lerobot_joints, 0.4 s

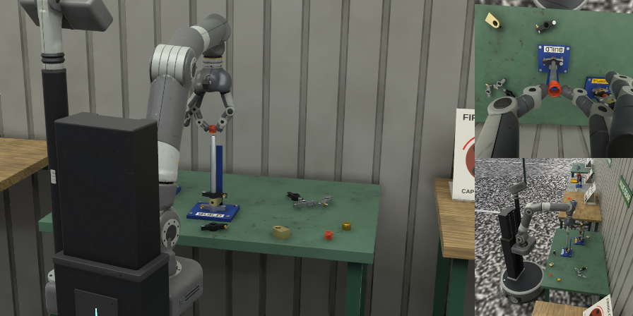R joints 6 13 20 76 -41 111 -124, 568 89 287, 0 0 -100, -20 98 0, 18, tips 0 -21 175, 30 94 176, 0 21 178, -30 94 177. Torso joints 540. Base. Camera -1255 -839 757, 87 41 -27, 42 -91 1
{"j1.pos": 6.3, "j2.pos": 13.1, "j3.pos": 20.3, "j4.pos": 76.3, "j5.pos": -40.6, "j6.pos": 111.1, "j7.pos": -124.4, "grip.pos": 12, "thumb_x.pos": 0.0, "thumb_y.pos": -20.6, "thumb_z.pos": 175.5, "index_x.pos": 30.3, "index_y.pos": 94.0, "index_z.pos": 175.9, "middle_x.pos": 0.0, "middle_y.pos": 20.8, "middle_z.pos": 177.6, "ring_x.pos": -30.3, "ring_y.pos": 94.3, "ring_z.pos": 176.7, "t1.pos": 540.4, "forward.pos": 0.0, "left.pos": 0.0, "turn_left.pos": 0.0}

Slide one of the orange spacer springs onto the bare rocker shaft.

{"j1.pos": 6.6, "j2.pos": 12.9, "j3.pos": 20.2, "j4.pos": 78.2, "j5.pos": -39.3, "j6.pos": 108.8, "j7.pos": -123.5, "grip.pos": 2, "thumb_x.pos": 0.0, "thumb_y.pos": -13.9, "thumb_z.pos": 172.8, "index_x.pos": 30.3, "index_y.pos": 94.0, "index_z.pos": 175.9, "middle_x.pos": 0.0, "middle_y.pos": 10.5, "middle_z.pos": 174.1, "ring_x.pos": -30.3, "ring_y.pos": 94.9, "ring_z.pos": 176.0, "t1.pos": 540.4, "forward.pos": 0.0, "left.pos": 0.0, "turn_left.pos": 0.0}
